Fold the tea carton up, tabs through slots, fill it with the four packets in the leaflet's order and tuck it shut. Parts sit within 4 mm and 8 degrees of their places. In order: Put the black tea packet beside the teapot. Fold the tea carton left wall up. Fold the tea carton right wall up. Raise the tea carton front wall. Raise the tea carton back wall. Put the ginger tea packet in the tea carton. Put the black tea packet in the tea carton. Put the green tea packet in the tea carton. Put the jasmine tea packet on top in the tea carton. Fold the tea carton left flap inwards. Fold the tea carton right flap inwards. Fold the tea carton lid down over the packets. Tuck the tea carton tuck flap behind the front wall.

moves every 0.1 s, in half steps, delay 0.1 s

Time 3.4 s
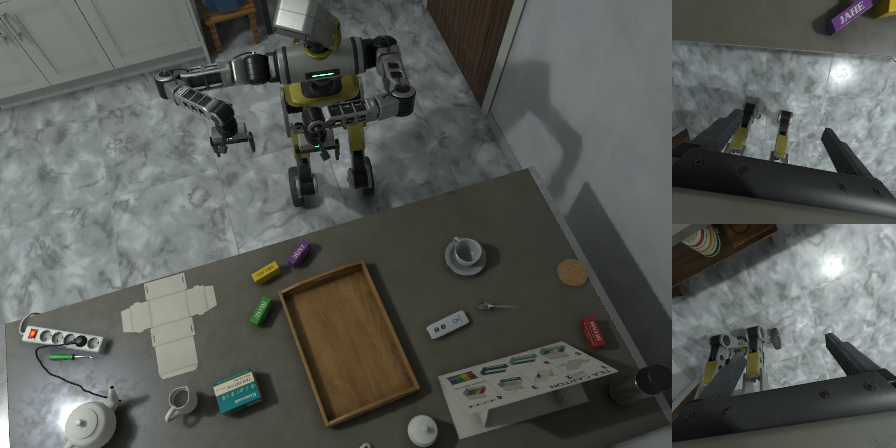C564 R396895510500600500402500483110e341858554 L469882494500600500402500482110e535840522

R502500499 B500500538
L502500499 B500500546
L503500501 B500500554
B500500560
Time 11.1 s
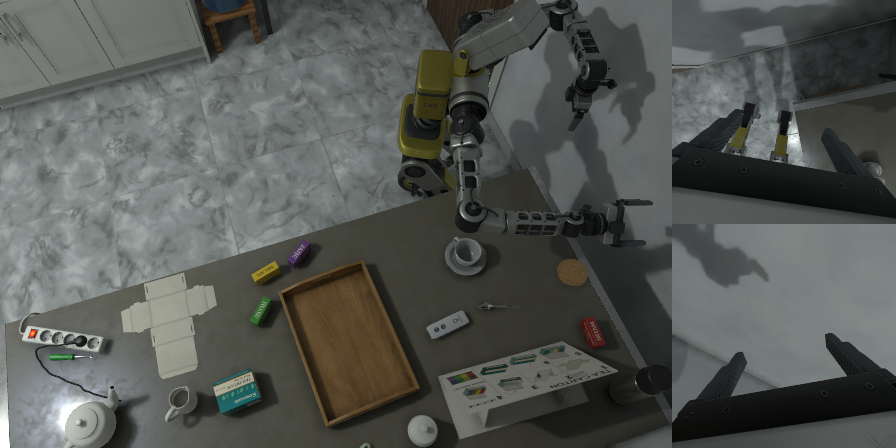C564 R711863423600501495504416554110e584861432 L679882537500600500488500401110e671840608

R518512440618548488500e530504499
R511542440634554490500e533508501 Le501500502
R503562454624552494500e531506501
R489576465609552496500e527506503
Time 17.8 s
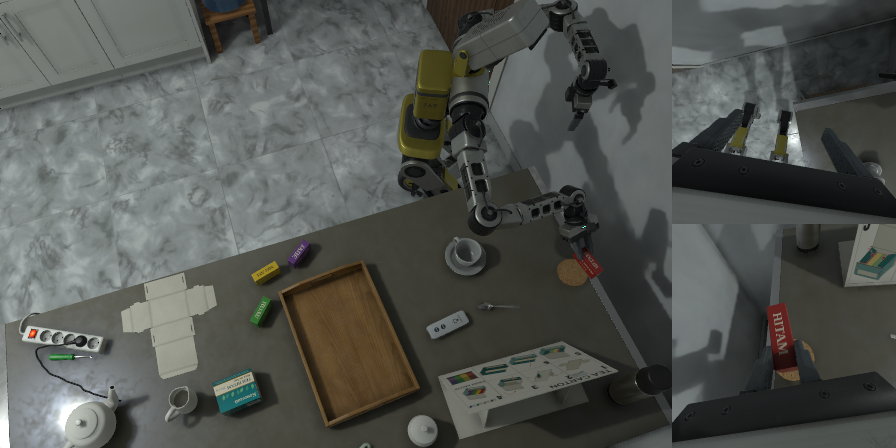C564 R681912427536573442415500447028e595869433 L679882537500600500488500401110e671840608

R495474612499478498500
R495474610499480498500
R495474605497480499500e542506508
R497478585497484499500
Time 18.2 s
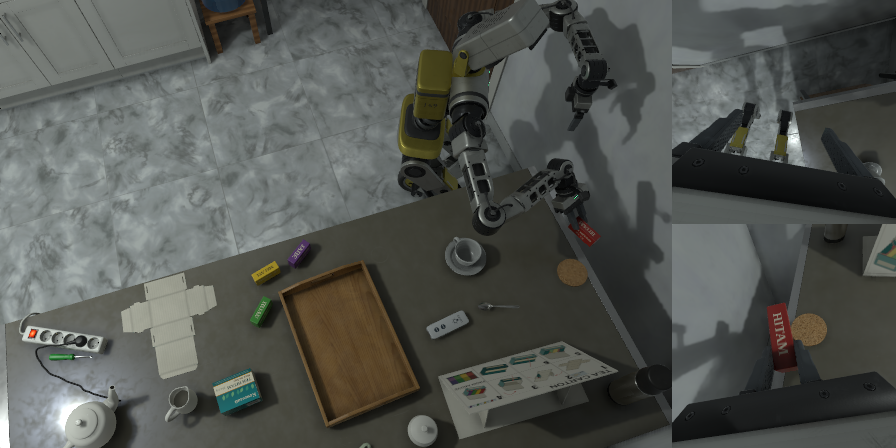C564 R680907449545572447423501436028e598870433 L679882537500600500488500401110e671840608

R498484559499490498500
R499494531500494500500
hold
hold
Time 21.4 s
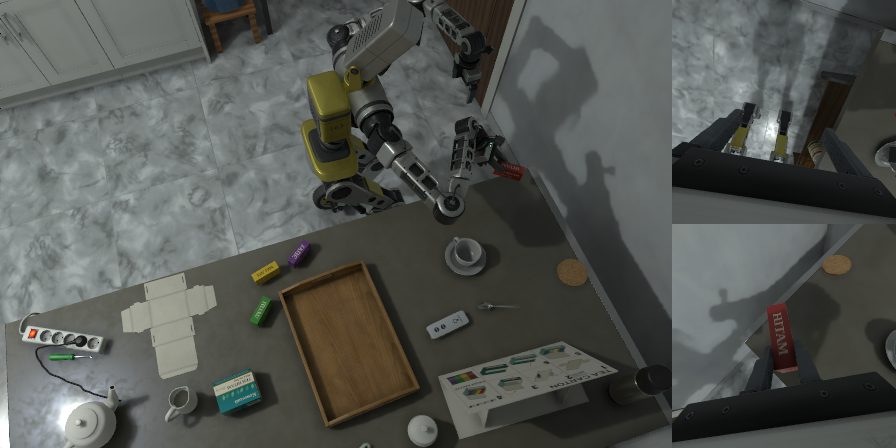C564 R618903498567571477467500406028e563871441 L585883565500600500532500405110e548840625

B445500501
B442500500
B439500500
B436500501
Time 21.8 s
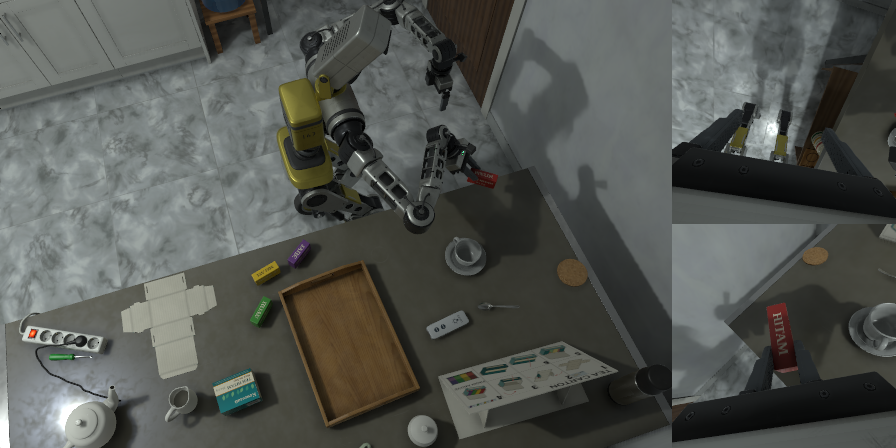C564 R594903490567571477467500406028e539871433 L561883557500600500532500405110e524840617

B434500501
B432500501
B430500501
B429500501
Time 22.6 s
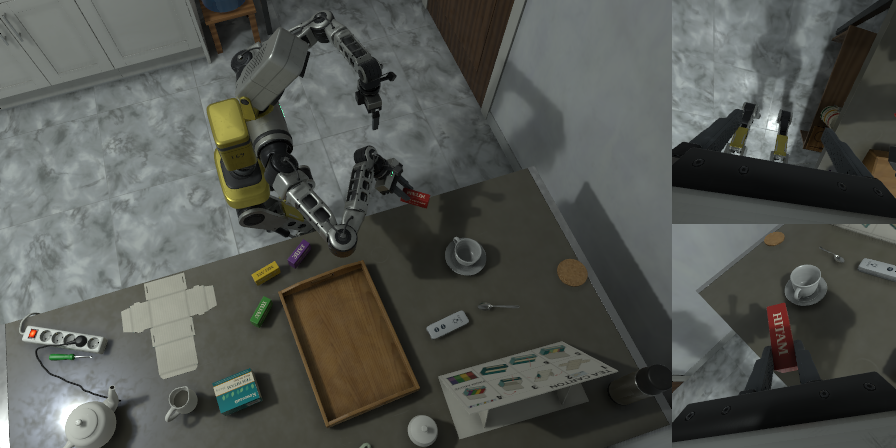C564 R535903471567571477468500405028e481871414 L502883537500600500533500405110e464840598

B427500500
B427500501
B428500501
B430500501
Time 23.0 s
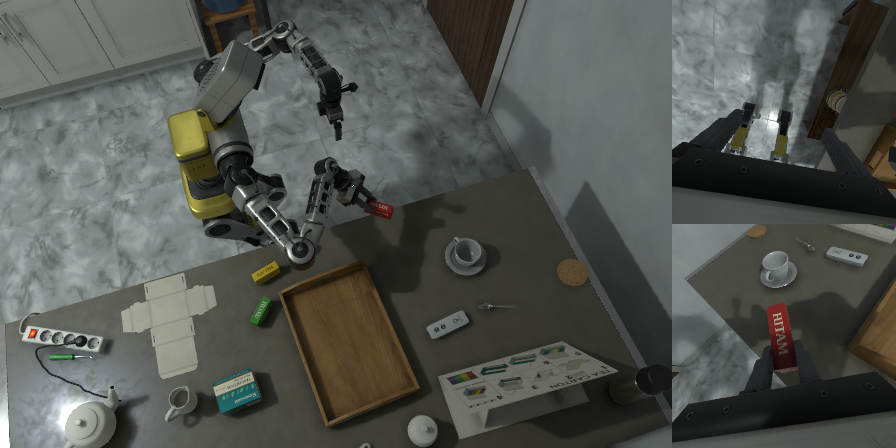C564 R504903460567571477468500405028e450871403 L471882527500600500533500406110e433840587

B431500501
B433500501
B435500500
B438500500
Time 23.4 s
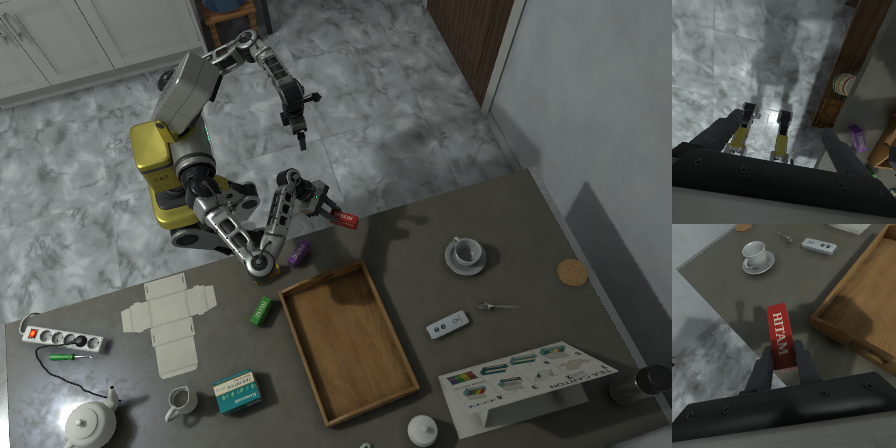C564 R476903451567571477468500405028e422871394 L442882517500600500533500406110e405840578

B441500501
B444500501
B447500501
B450500501
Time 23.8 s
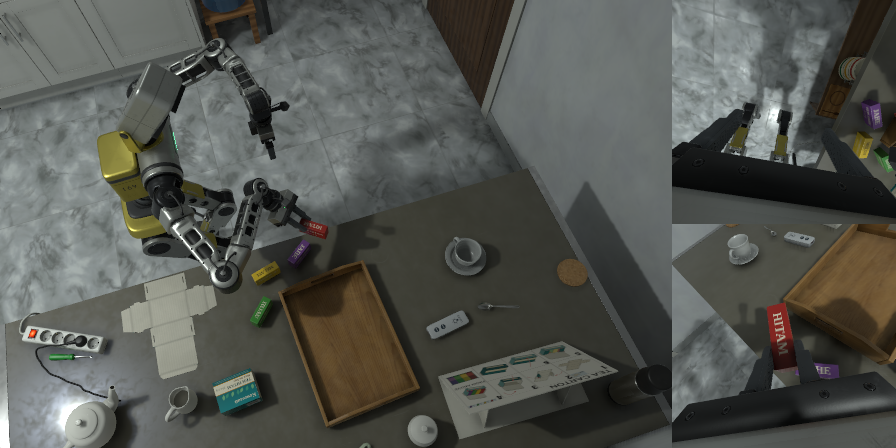C564 R453903443567571478468500405028e398871385 L419882509500600500533500406110e381840570

B454500500
B458500500
B463500500
B467500501
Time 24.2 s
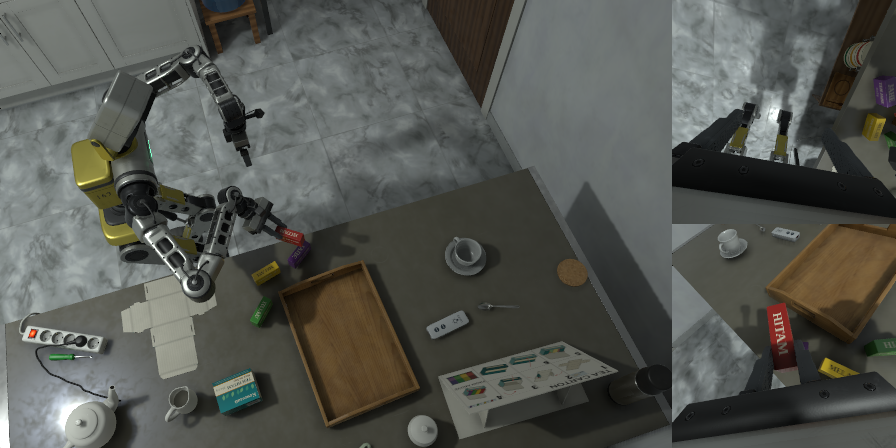C564 R435903437567571478468500405028e381871379 L401882503500600500533500406110e363840563

B472500501
B476500500
B481500500
B486500500
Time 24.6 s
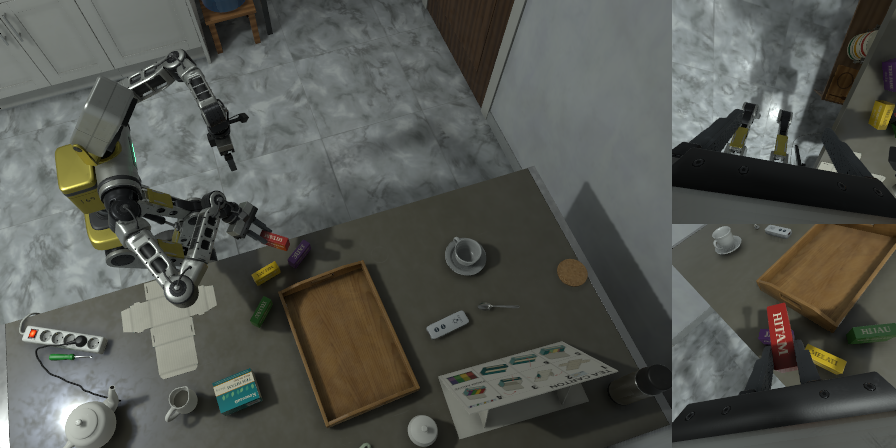C564 R424903433567571478469500405028e370871376 L390882500500600500533500406110e352840560

B491500500
B495500500
B499500498
B501500492
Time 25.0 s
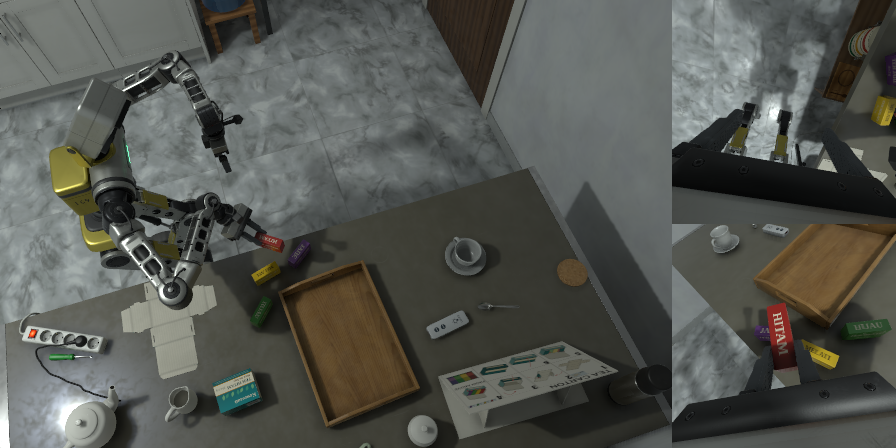C564 R422903432567571478468500405028e368871375 L388882499500600500533500406110e350840559

B501500485
B500500478
R499500498 B500500472
R499500498 B501500465
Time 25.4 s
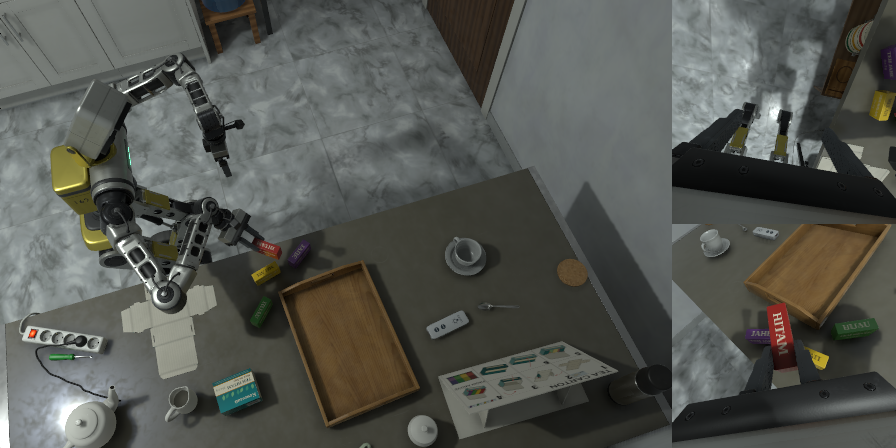C564 R419903424566571473462500407028e361871370 L389882493500600500527500404110e356840555

L502500499 B501499459
L501500497 B501499453
R499500498 B501500447
B502500442
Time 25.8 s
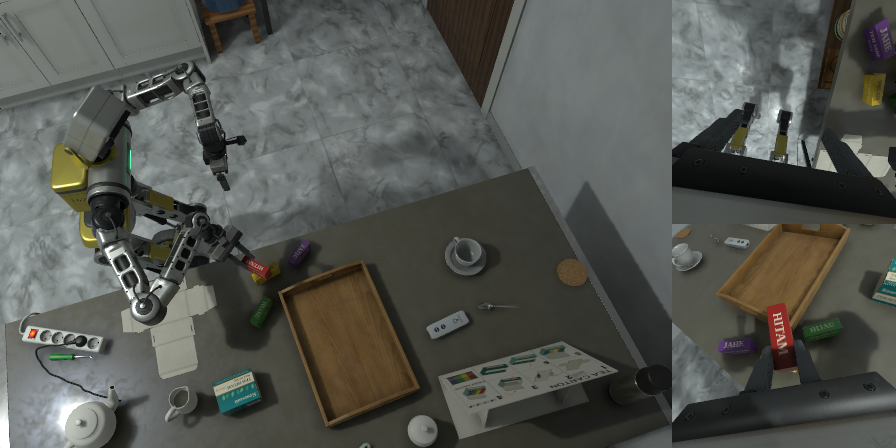C564 R410903406561571464450500414028e345871361 L391883478500600500513500401110e366840544

B502500437
R499500498 B502500433
B502500429
B502500426
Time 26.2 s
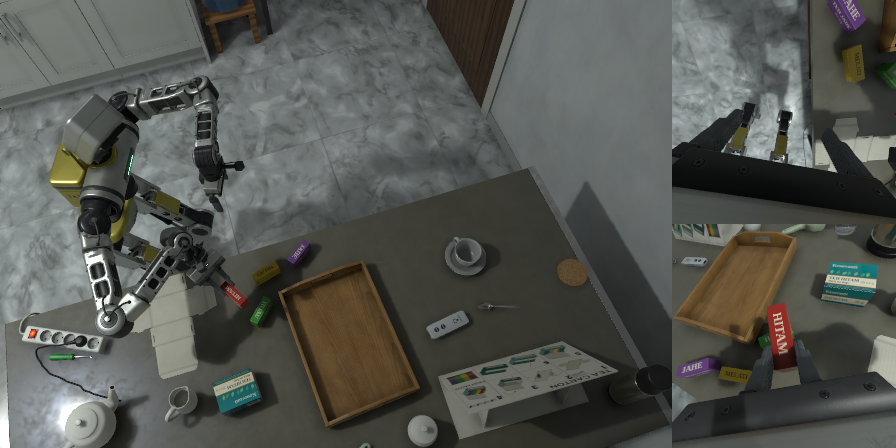C564 R396903386554571454435500424028e328871354 L390882460500600500495500400110e376840532

B502500423
R500500500500502500500 B502500420
B502500419
B502500418
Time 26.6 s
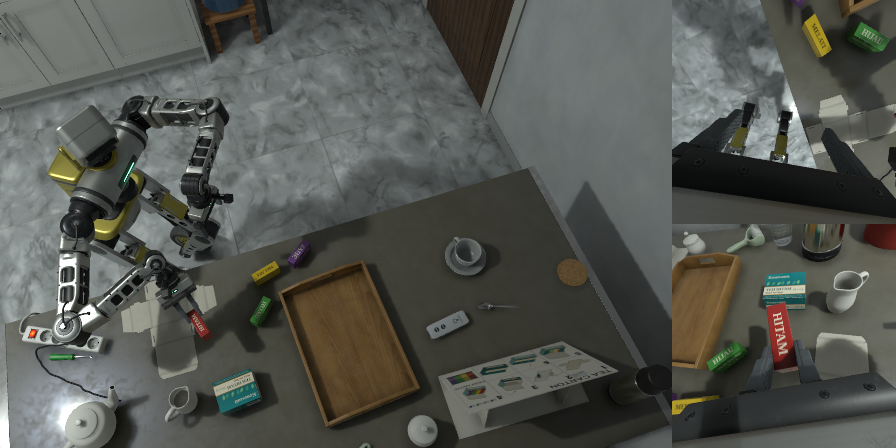C564 R368903361539571441417500445028e290871348 L382882434500600500469500405110e389840505

B503500417
B503500417
B502500418
B502499420
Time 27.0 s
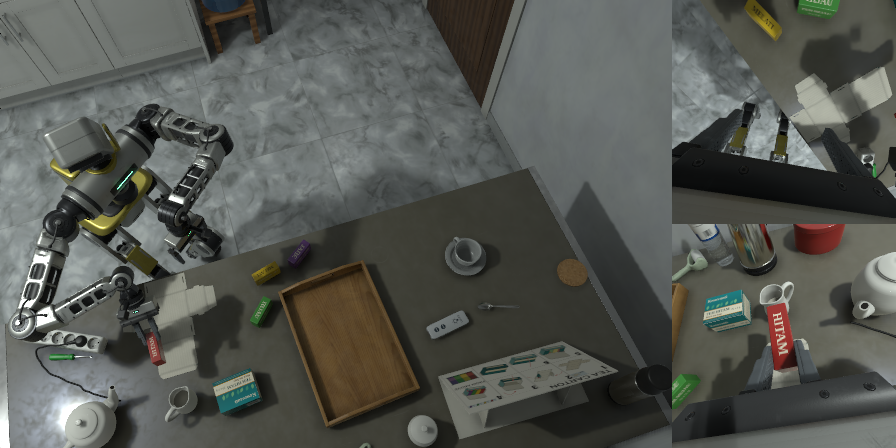C564 R337903345523571433405500468028e258871353 L369883412500600500446500416110e393840479

B502499422
B502500424
B502500426
B502500430
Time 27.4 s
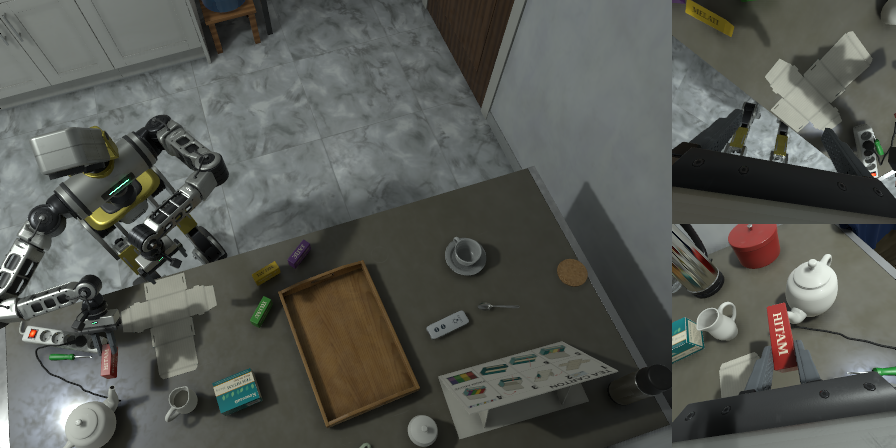C564 R308903338509571430401500488028e237871361 L354883397500600500429500429110e392840460

B502500434
B502500439
B502500444
B501500449
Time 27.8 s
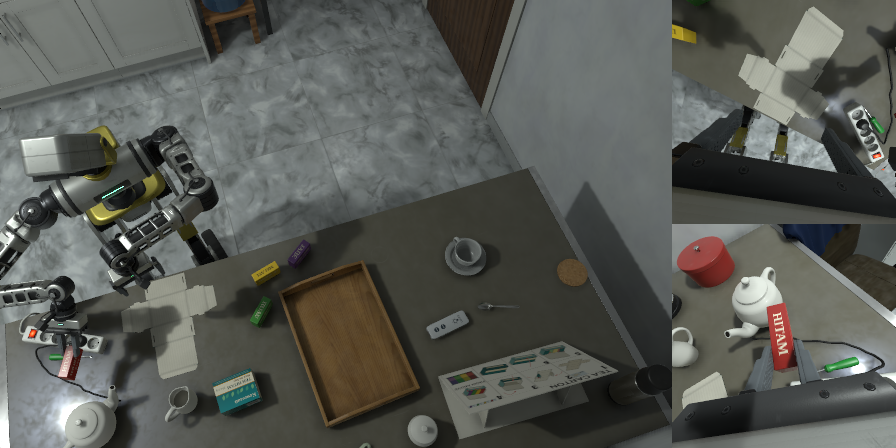C564 R278903337493571430401500510028e210871377 L335882385500600500416500446110e385840436

B501500455
B501500461
R502500499 B501500467
B501500474
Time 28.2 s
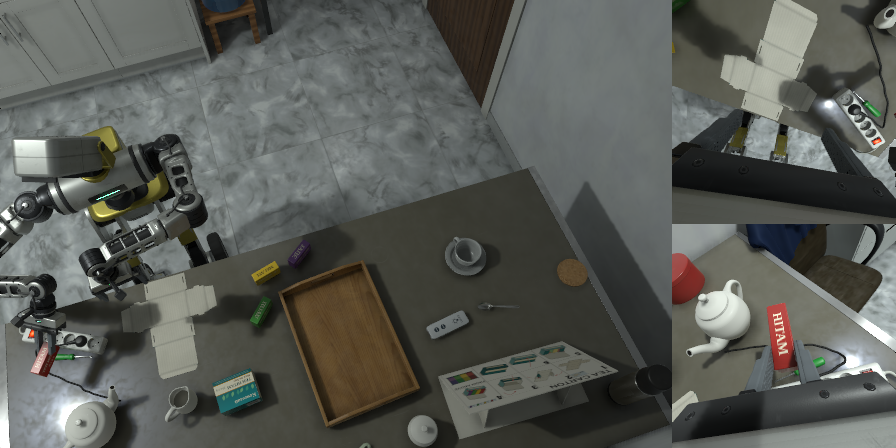C564 R263903340485571431402500521028e201871386 L325882381500600500410500456110e381840426

B501500481
R502500499 L503500501 B500500488
R503500501500498500500 B500500494
R503498501
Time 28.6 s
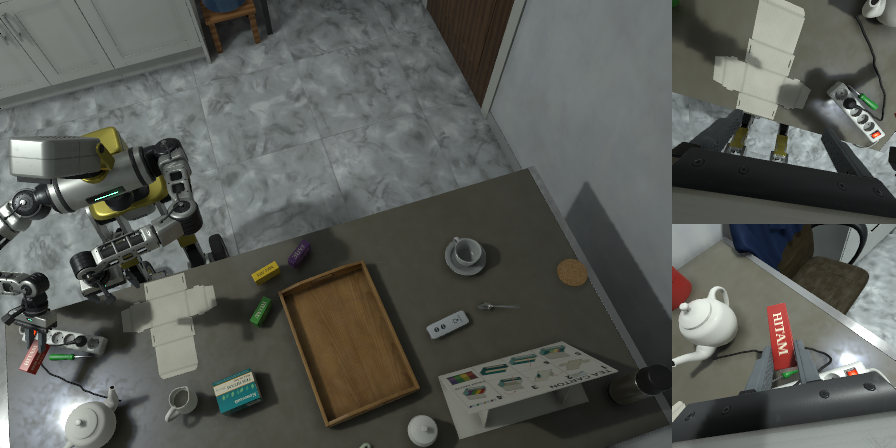C564 R256903341482571432403500526028e195871392 L320882379500600500408500461110e378840421

hold
hold
hold
R524504502500496500500 L524512514500516500500
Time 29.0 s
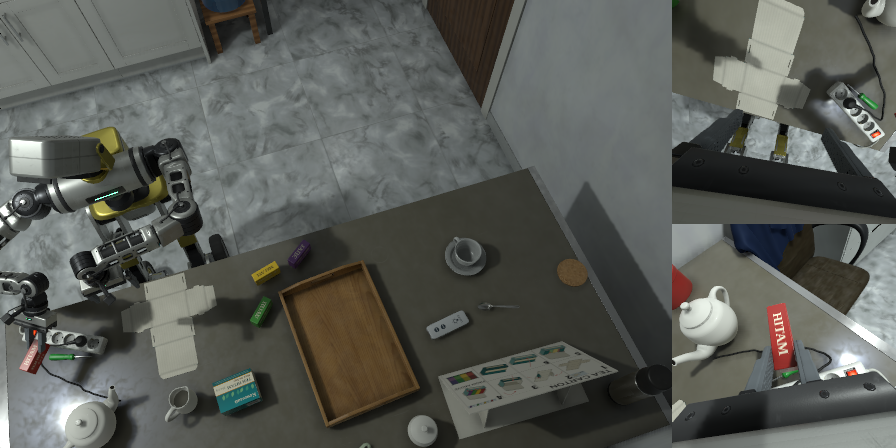C564 R256903341482571432403500526028e195871392 L320882379500600500408500461110e378840421

R554508505502490499500 L549528527500534500500
R586512507503486501500 L575542539502550499500
R605514508501482502500 L588548550502560499500
R619516509500478500500e590526449 L595552555502566499500
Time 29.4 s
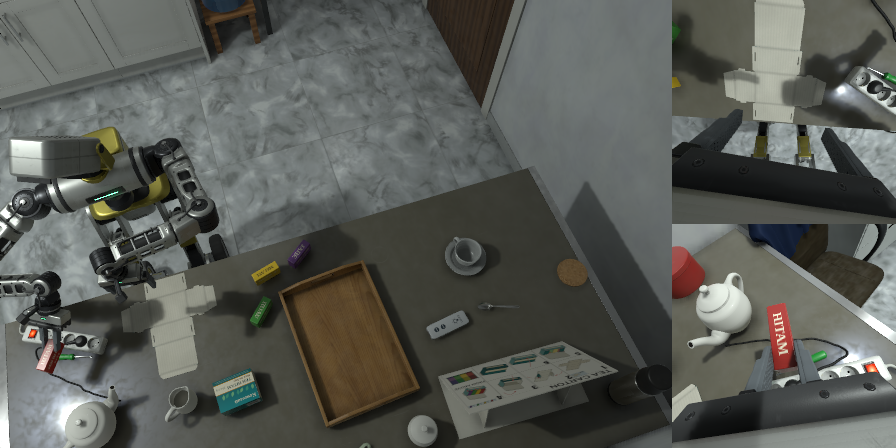C564 R273906343489572431401499516028e208877383 L335891387500600500400500496110e394847428

R626516509499476498500e595522456 L597554554503566498500
R626520509499476498500e597522463 L597554554504566500500
R621530507499476498500e590524475 L597554554504568500500
R599560499499476498500e562530491 L595554555504568500500
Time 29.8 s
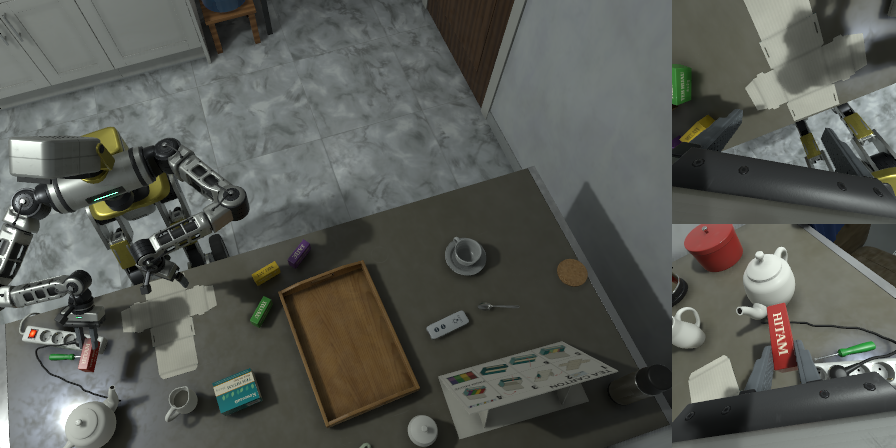C564 R301911344501571430400500498028e229882374 L357903399501600501411500545110e412857444

R571590490497478499500e533538504 L592558553504566500500
R538600486497484499500e512540512 L574574542503566501500
R516592488500492500500e501536513 L553590531503564501500
R505570492e497526511 L528582516502552499500
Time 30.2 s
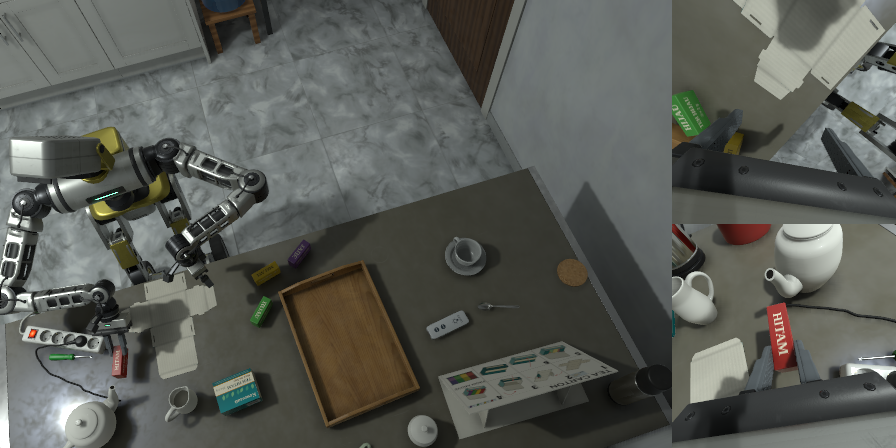C564 R311928343509570430401500487028e234888375 L372916408501600503439499579110e419863458

R499548498 L510562506502536499500
R497522499 L503532501502520499500
R497508499500500500524 L500510500
hold
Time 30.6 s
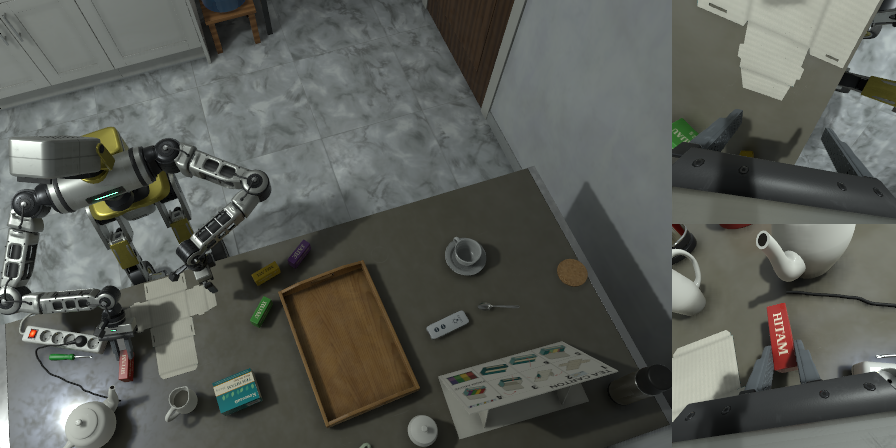C564 R312937342510571430401500486028e234893377 L374928410503600504459498591110e421868462

hold
hold
R499496503
R499478517
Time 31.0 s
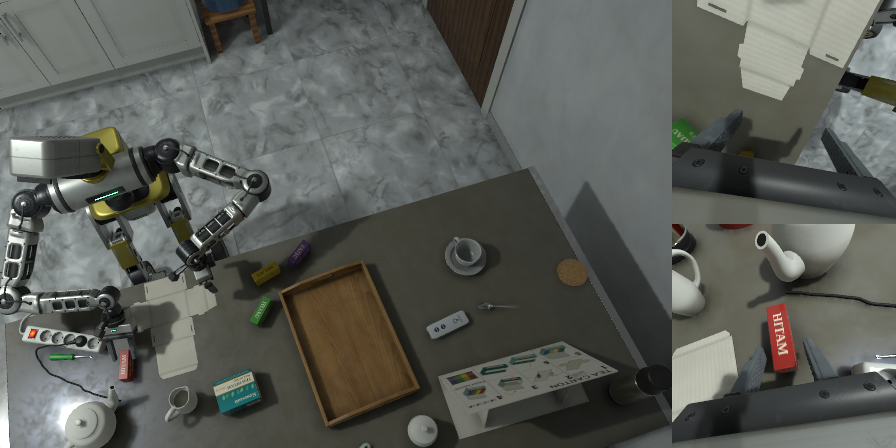C564 R311937342510571430401500486052e234893377 L374928410503600504459498591110e421868462

R497458534501496502500
R501454548507484512500
R507460554515468526540
R513470553522454533540
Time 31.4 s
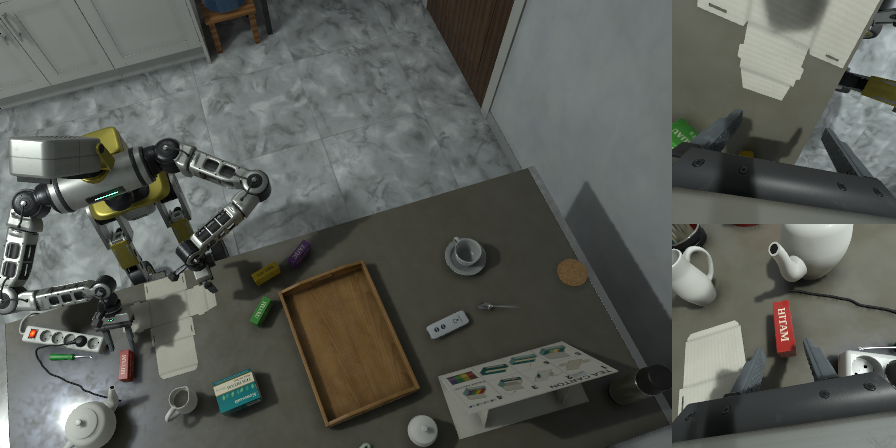C564 R312927352511575435404492473070e234889375 L374928410503600504459498591110e421868462

R516480551524446537540e513460483
R520486549525440534500e514462485
R521490548525438530500e514470489
R523492547524436525500e514476492
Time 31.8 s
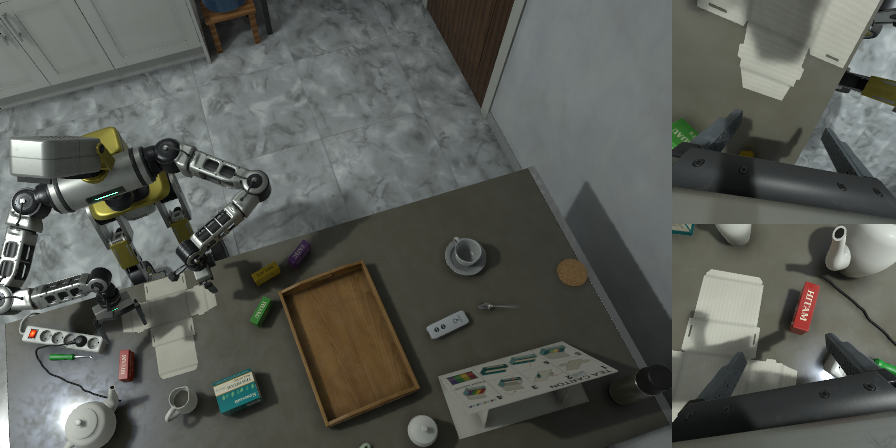C564 R315924363514589456429478433110e237881372 L374928410503600504459498591110e421868462

R524492548522434522500
R525492550523434519500
R525494550523432515500
R526502547521430508500
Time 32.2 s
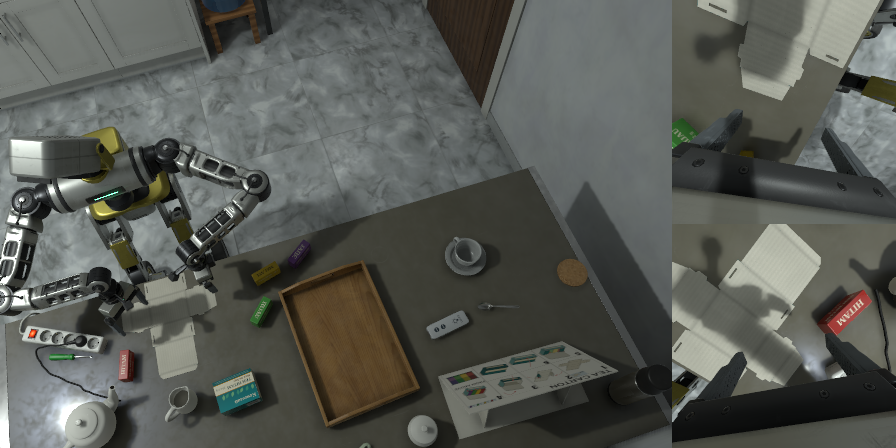C564 R321922374517597481475485404110e241877371 L374928410503600504459498591110e421868462

R524512544519430505500
R521522539519434500500
R518526531517442497500
R510518517510464497500
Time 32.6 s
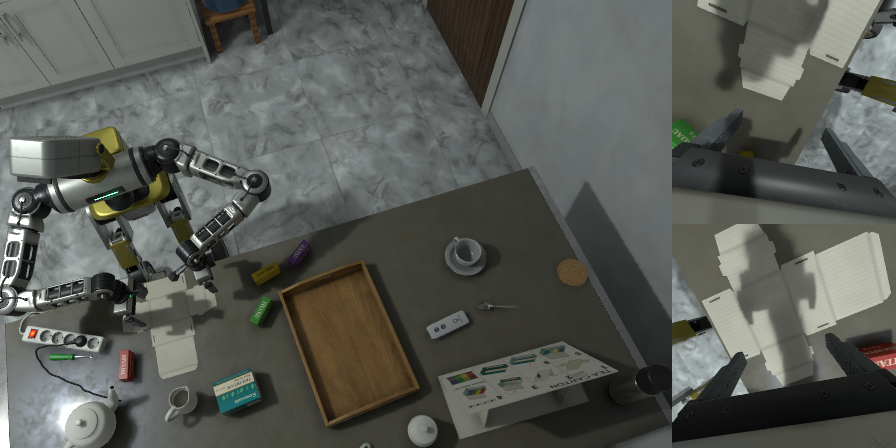C564 R326926382520598504524499403110e243880371 L374928410503600504459498591110e421868462

hold
hold
hold
R501532502500500500460 L500532500500500500460
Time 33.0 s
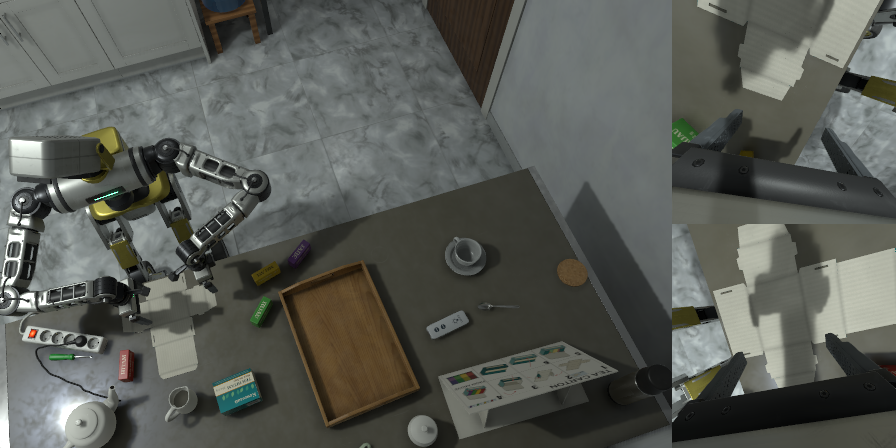C564 R326927383520598506530500405110e243881372 L374928410503600504459498591110e421868462

R501564502500500500460 L501564502e497522499
R501576502501500502460 L501576502e497524499
R501570502498500501490 L501570502
R501552502 L499552503
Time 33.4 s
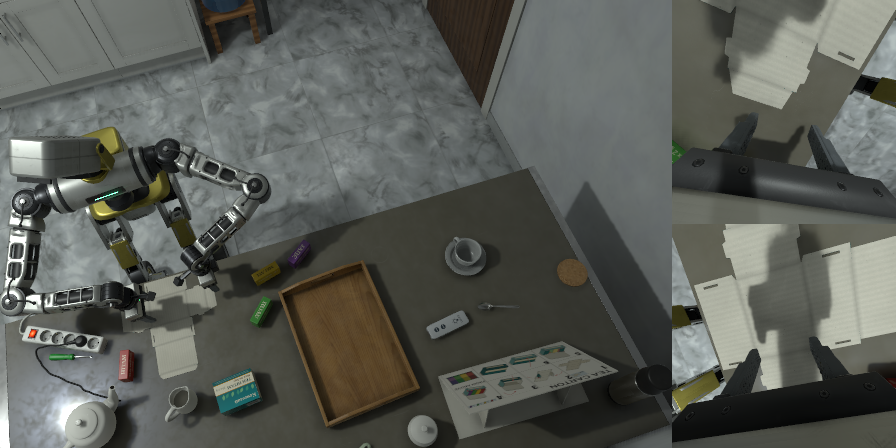C564 R326940383520598507530500405064e243886373 L375941410503600504459498591070e420872461

R500530500 L500530500
R500512500 L500512500
L500506500
hold
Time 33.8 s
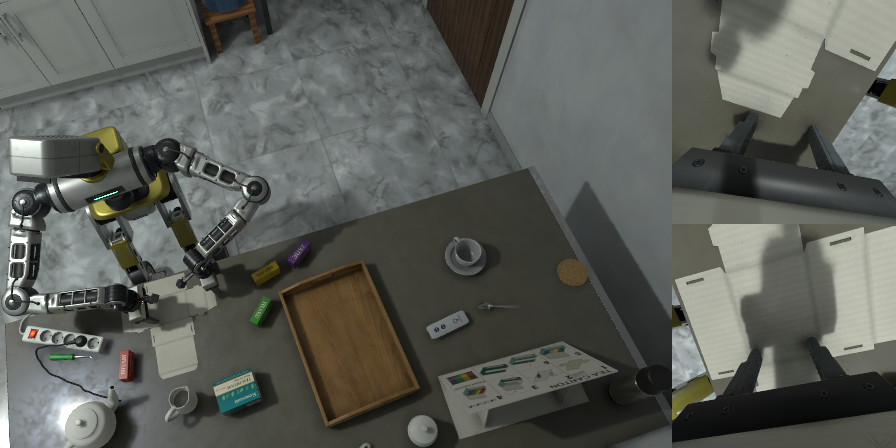C564 R326945383520598506530500405064e243889374 L375946410503600503459499591069e419875461

hold
L493502497
L488500495
L488500495501500502500
hold
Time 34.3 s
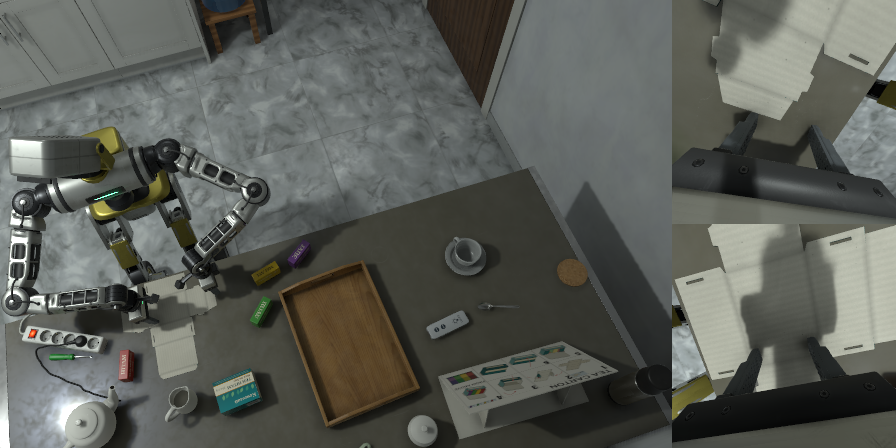C564 R326945383520598506530500405064e243889374 L374946410503600503458498591070e419875460

L495496499505500504500
L495492499513502506500
L495486499526502508500
L496480498533506513500
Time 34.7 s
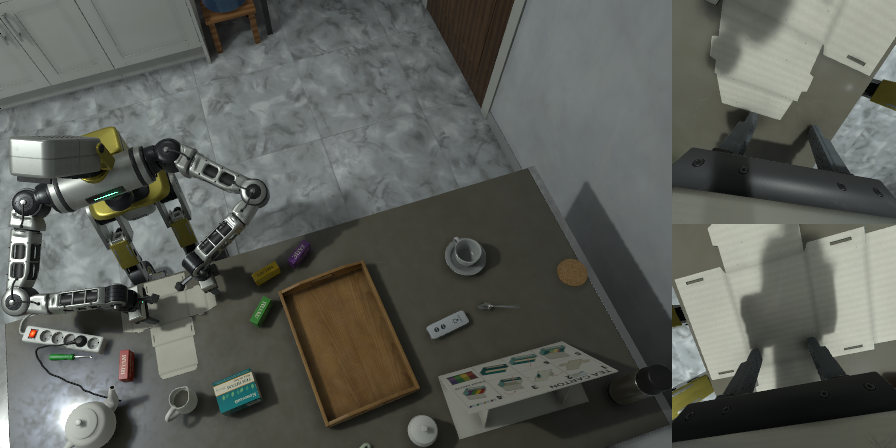C564 R326945383520598506530500405064e243889374 L373945410500599514458488590070e418875457

L502478496523528515500
L510476497506548515500
L503470498496536509500
R503504501502500499500 L491466496490514503500
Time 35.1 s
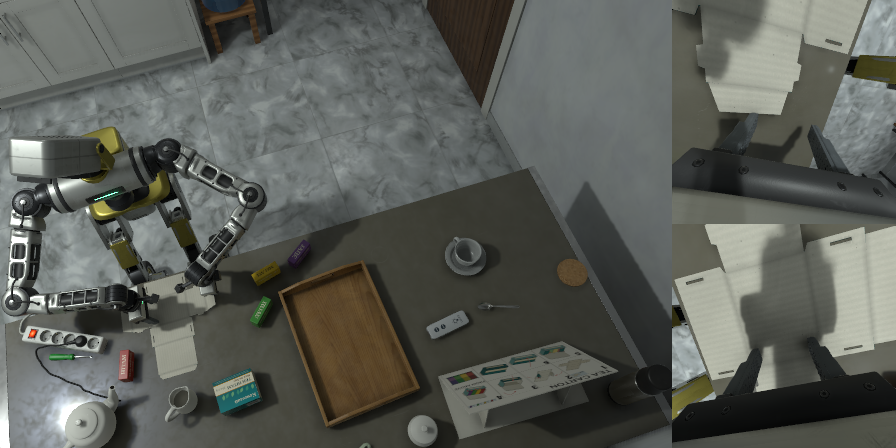C564 R326945383519598506530500405064e243889374 L375940409497597524479476595070e417874455

L479462496487500501500
L473460493483492503500
L467462492480490505500e506482510
L463468489479490508500e506486510
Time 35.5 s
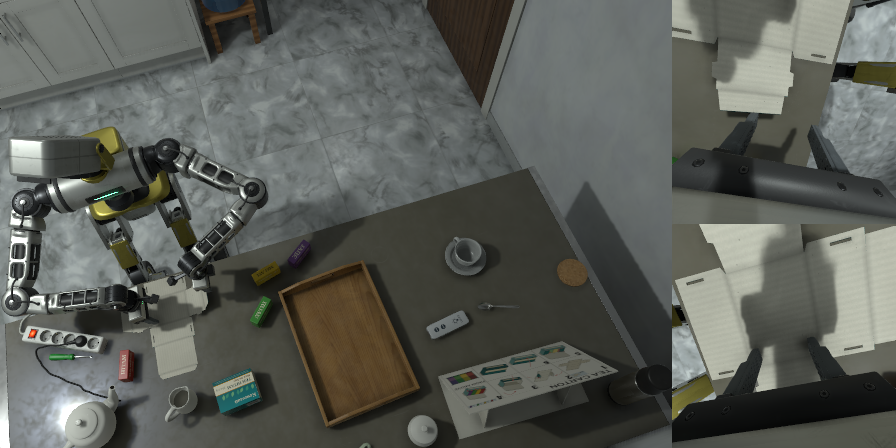C564 R326945383520598506530500405064e243889374 L370931408495599510477489597070e419870457

L457484486481488511500e504496507
L452502486487484513500
L451510487494470510500
L451512487501452506500
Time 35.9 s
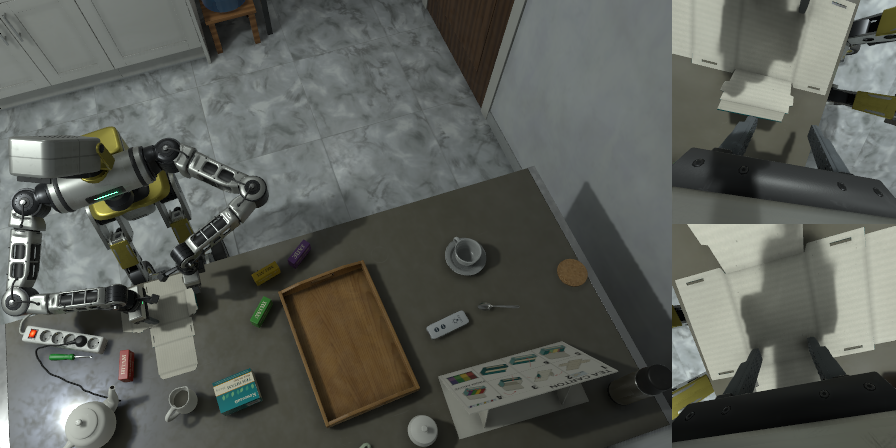C564 R326945383520598506530500405064e244889374 L360930405487599499463496593070e418871456

L451514485507428503500
L457514482511410503494
L471516475513402499500
L484516470513400495480e476510463
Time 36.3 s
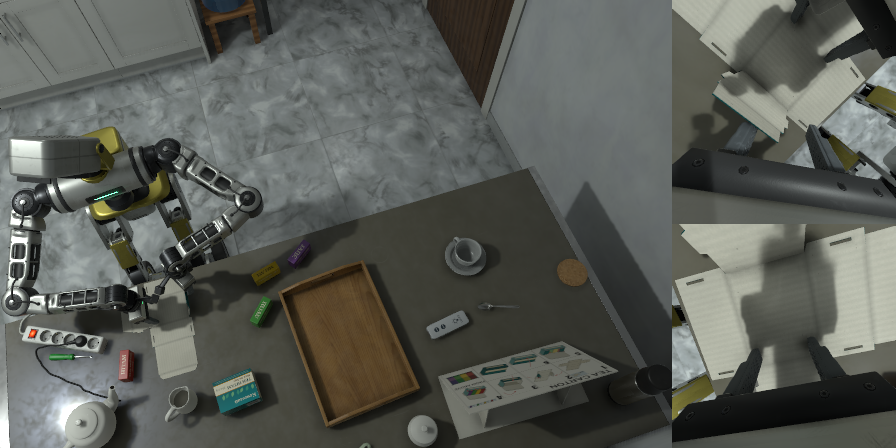C564 R326945383520598506530500405064e244889374 L351932402487599497421491560064e415874450

L495516473511402491500e479504468
L504516479509406488480
L506516487507420489500
L507514491505438488489
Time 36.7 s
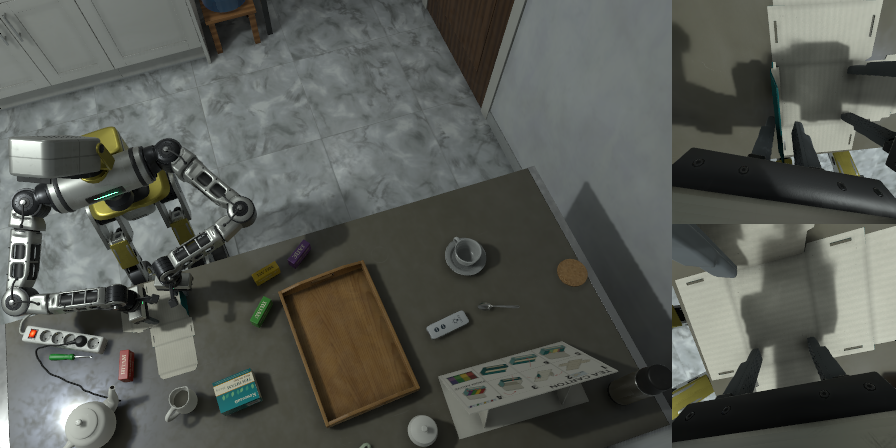C564 R326945383520598506530500405064e244889374 L350936397496600499400496492024e409876443

L504508495502464492500
L502502499501488497487
hold
R497502502
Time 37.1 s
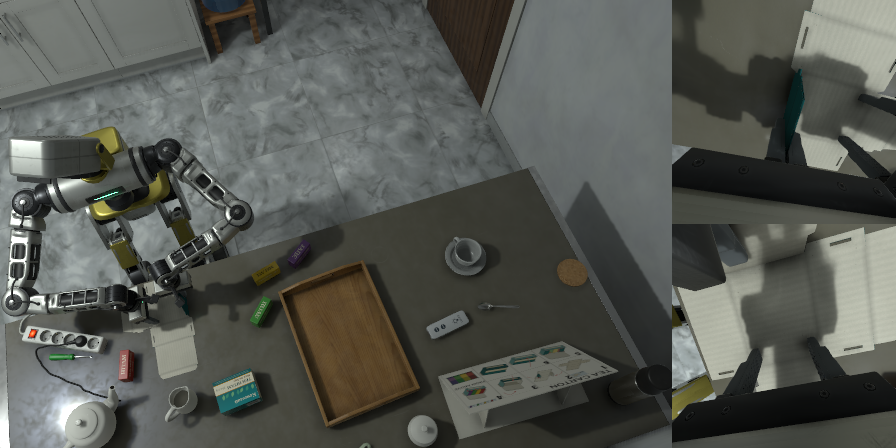C564 R326945383520598506530500405064e244889374 L351937396500600500405500470001e407877441

R481484504499500505500e491482493
R458466508497500511540 L502500499500500500500
R420470515498500515540 L500498500504500502500
R387488521497500518531 L499496498508500502500
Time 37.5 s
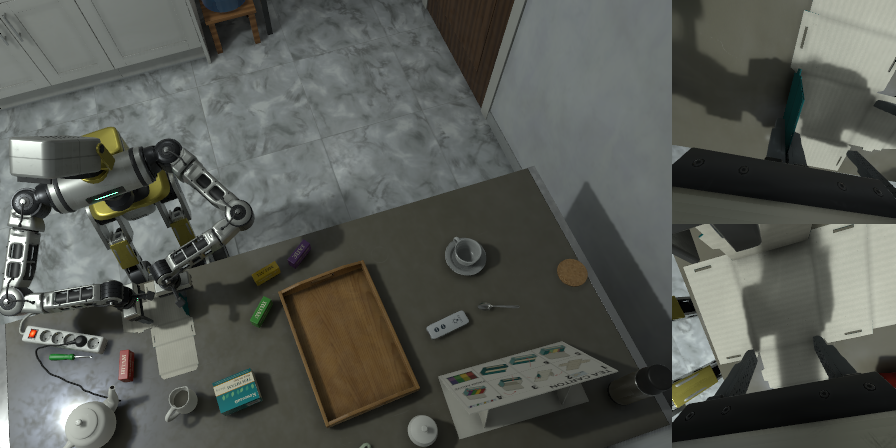C564 R317941385513599505530500405104e238885373 L351937396499600501405500470001e407877441

R373498524496500521500 L499494498508500502500
R378502526498500520500 L501494497508500502500
R412520520499500517500 L501496497507500503500
R450536513498500513500 L501500497503500501500
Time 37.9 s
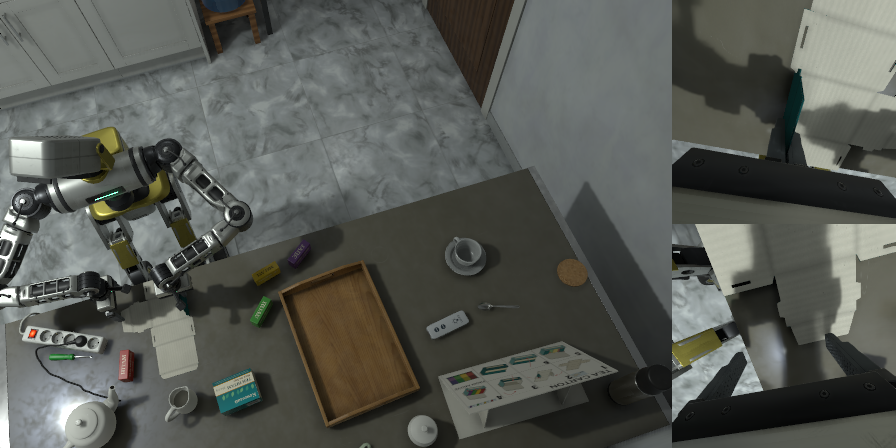C564 R292942390500600502530502405109e222882377 L351936395498600507405500470001e406877440

R479528508498500508500
hold
R500502500 L500500500
hold
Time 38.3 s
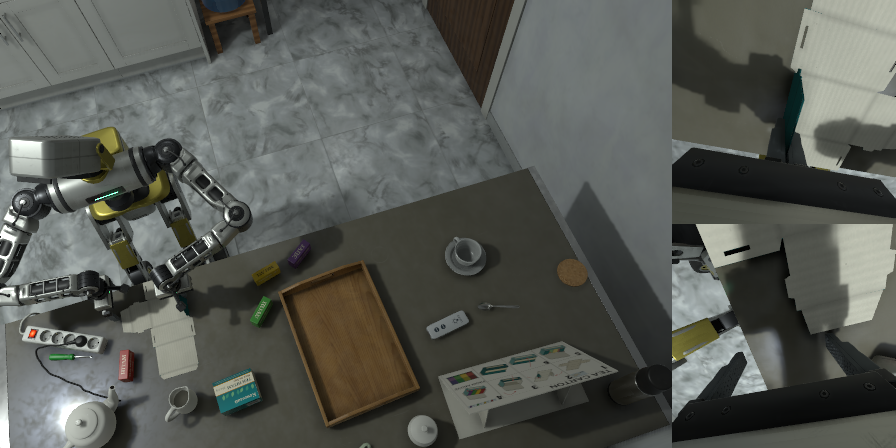C564 R290946391496600501530502405109e221884378 L351936395498600507405500470001e406877439

hold
hold
R505500501502492499500
R511500503502484499500
R510494501
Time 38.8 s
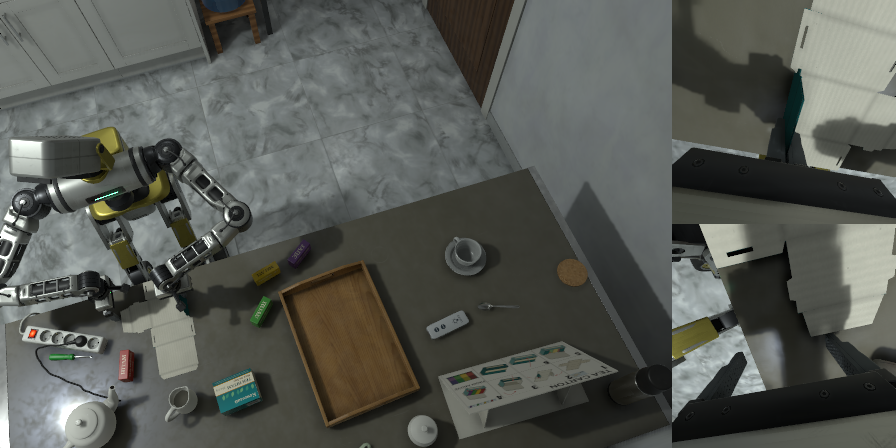C564 R291946391496600501535503406109e222884377 L352936395498600507405500470001e406877439

R505490501500496500500
R505486501
R505480501
R508472502 L496502500497500502500
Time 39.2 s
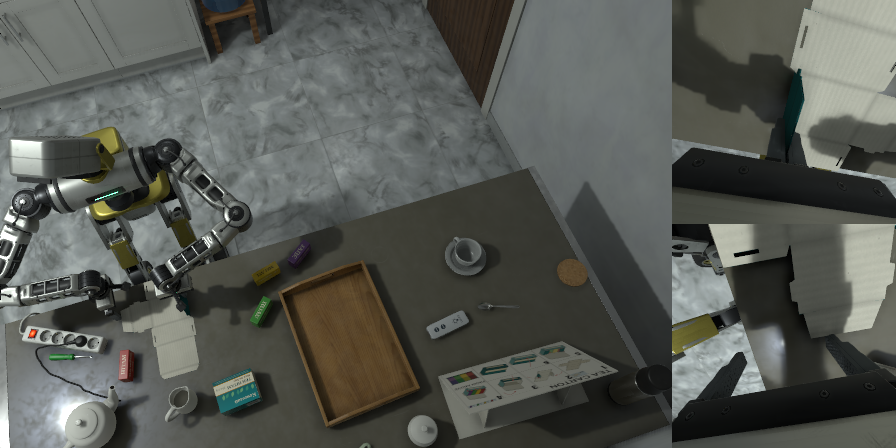C564 R291943391496600501536503407109e223883377 L352936395499600507405501470001e406877439

R512466505 L497504502493500500500
R518462508502498496500 L495504503493500500500
R524458509502500492500e511480491 L494504501493500500500
R533458513505506488500 L496504500493500500500
